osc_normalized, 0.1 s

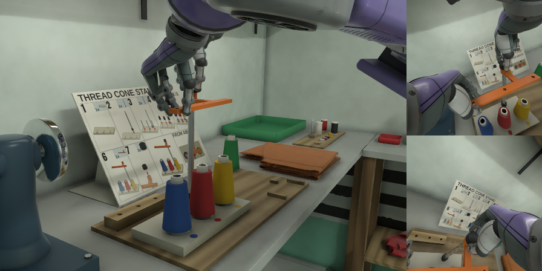R 510 98 299, 1 0 -100, 93 -37 1, 26, tips 13 26 124, 24 66 126, 7 67 126, -10 42 57. L 451 219 268, 1 -31 -95, -100 -1 0, 16, tips 15 -31 124, 24 -61 125, 7 -61 125, -10 -43 56. Base. Camera 41 734 360, 55 -81 -21, -82 -57 1

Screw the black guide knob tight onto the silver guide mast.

[-0.003, 0.001, -0.002, 0.012, 0.004, 0.270, 0.37, 0.002, -0.008, 0.000, 0.000, 0.000, 0.000, 0.000, 0.000, 0.000, 0.000, 0.000, 0.000, 0.000, 0.000, 0.000, 0.000, 0.000, 0.000, 0.98, 0.000, 0.000, 0.000, 0.000, 0.000, 0.000, 0.000, 0.000, 0.000, 0.000, 0.000, 0.000, 0.000, 0.000, 0.000]
